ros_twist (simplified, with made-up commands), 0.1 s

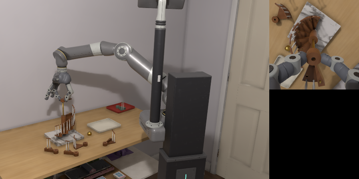R 439 601 276, 0 1 -100, 55 83 1, 21, tips 0 -25 175, 30 98 175, 0 20 177, -30 96 176. Base. Camera -1366 643 873, 92 -26 -29, -26 -96 4

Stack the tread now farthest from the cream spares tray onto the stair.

twist: {linear: {x: 0.001, y: -0.001, z: -0.167}, angular: {x: 0.00, y: 0.00, z: 0.00}}
gripper: {position: 0.007}
thumb: {thumb_x: 0.000, thumb_y: 0.000, thumb_z: 0.000}
index: {index_x: 0.000, index_y: 0.000, index_z: 0.000}
middle: {middle_x: 0.000, middle_y: 0.000, middle_z: 0.000}
ring: {ring_x: 0.000, ring_y: 0.000, ring_z: 0.000}
cmd_vel: {linear: {x: 0.000, y: 0.000}, angular: {z: 0.00}}
